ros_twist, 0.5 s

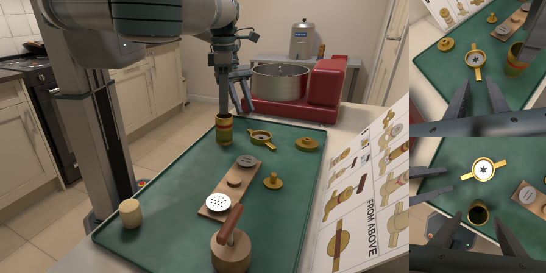R 486 -153 935, 0 0 -100, 13 -99 0, 72. L 545 -47 880, 37 -56 -74, -83 -55 0, 36. Base. Camera 598 -867 1210, -22 86 -47, 97 22 -4

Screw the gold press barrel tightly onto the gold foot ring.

right_twist: {linear: {x: 0.000, y: 0.000, z: 0.000}, angular: {x: 0.00, y: 0.00, z: 0.00}}
right_gripper: {position: 0.072}
left_twist: {linear: {x: 0.001, y: -0.003, z: -0.001}, angular: {x: 0.00, y: 0.00, z: 0.00}}
left_gripper: {position: 0.036}
cmd_vel: {linear: {x: 0.000, y: 0.000}, angular: {z: 0.000}}
